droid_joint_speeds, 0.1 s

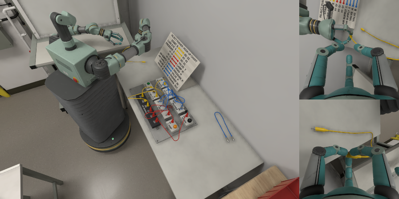R joints 89 13 -91 55 -110 121 80, 548 -66 103, -37 17 -91, -15 96 24, 10, tips 0 -13 131, 10 5 130, -14 6 132. L joints 60 51 -63 127 -129 45 -120, 490 51 180, 44 -80 -41, -84 -21 -49, 29, tips 0 23 147, 19 -11 147, -20 -11 147. Torso joints 326. Base. Camera -372 -865 1044, 47 33 -82, 58 -82 0

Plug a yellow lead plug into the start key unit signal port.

[0.00, -0.07, -0.03, -0.12, 0.04, 0.08, -0.12, 1.00, 0.000, 0.000, 0.000, 0.000, 0.000, 0.000, 0.000, 0.000, 0.000, -0.13, -0.34, -0.06, -0.28, -0.29, -0.04, 0.02, 0.79, 0.000, 0.000, 0.000, 0.000, 0.000, 0.000, 0.000, 0.000, 0.000, 0.000, 0.000, 0.000, 0.00]
